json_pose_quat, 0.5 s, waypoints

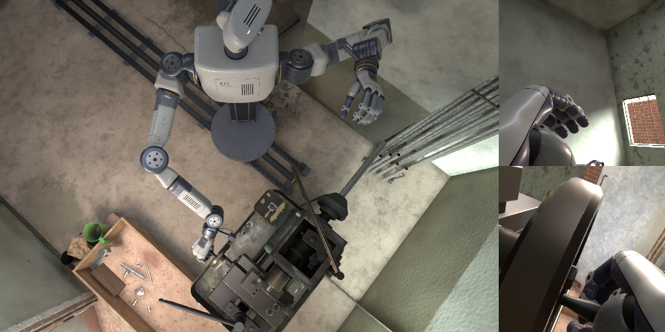R 781 -148 121, 48 4 -88, 70 -62 36, 0, tips 12 26 123, 19 32 93, 5 34 87, -9 30 82, -19 32 77. L 340 322 636, 81 -45 -38, -52 -25 -82, 41, tips 15 -19 124, 21 -75 125, 4 -76 125, -12 -76 122, -27 -78 109. Camera 616 36 1408, -18 0 -98, 2 100 0
{"right": {"position": [0.781, -0.148, 0.121], "rotation": [0.093, 0.870, 0.425, 0.232], "gripper": 0.000, "thumb": [0.012, 0.026, 0.123], "index": [0.019, 0.032, 0.093], "middle": [0.005, 0.034, 0.087], "ring": [-0.009, 0.030, 0.082], "little": [-0.019, 0.032, 0.077]}, "left": {"position": [0.340, 0.322, 0.636], "rotation": [0.160, -0.581, 0.591, -0.535], "gripper": 0.041, "thumb": [0.015, -0.019, 0.124], "index": [0.021, -0.075, 0.125], "middle": [0.004, -0.076, 0.125], "ring": [-0.012, -0.076, 0.122], "little": [-0.027, -0.078, 0.109]}}

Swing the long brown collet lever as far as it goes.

{"right": {"position": [0.771, -0.143, 0.209], "rotation": [0.085, 0.872, 0.424, 0.228], "thumb": [0.012, 0.029, 0.122], "index": [0.019, 0.029, 0.089], "middle": [0.006, 0.031, 0.083], "ring": [-0.009, 0.029, 0.079], "little": [-0.018, 0.032, 0.077]}, "left": {"position": [0.359, 0.295, 0.611], "rotation": [0.200, -0.478, 0.723, -0.457], "gripper": 0.042, "thumb": [0.015, -0.018, 0.124], "index": [0.021, -0.076, 0.125], "little": [-0.027, -0.079, 0.109]}}
